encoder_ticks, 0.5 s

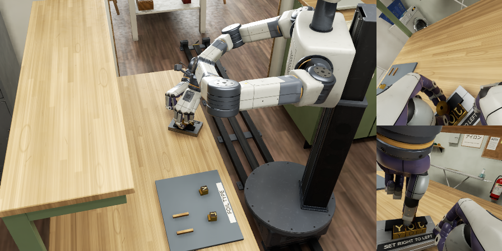R joints 62 22 -79 95 -130 27 -136, 546 139 27, -2 58 -81, 73 57 39, 0, tips 21 44 80, 17 51 125, 6 43 74, -10 40 66, -23 38 60. L joints 101 34 -111 113 70 -102 141, 507 196 46, 0 0 -100, -44 -90 0, 21, tips 15 -27 124, 24 -63 125, 6 -63 125, -10 -40 65, -21 -39 58. Torso joints 585. Base. Camera 326 1281 1004, 11 -74 -66, -99 -15 0
2751,2301,1153,3125,571,2361,501,0,21,44,80,17,51,125,6,43,74,-10,40,66,-23,38,60,3196,2439,785,3331,2842,885,3656,21,15,-27,124,24,-63,125,6,-63,125,-10,-40,65,-21,-39,58,585,0,0,2048

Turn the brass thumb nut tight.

2749,2299,1147,3117,574,2361,498,0,21,44,81,16,52,125,6,43,74,-10,40,66,-22,38,61,3227,2525,745,3428,2703,1041,3406,5,16,-44,120,22,-54,123,6,-57,122,-10,-40,59,-21,-40,55,586,0,0,2048
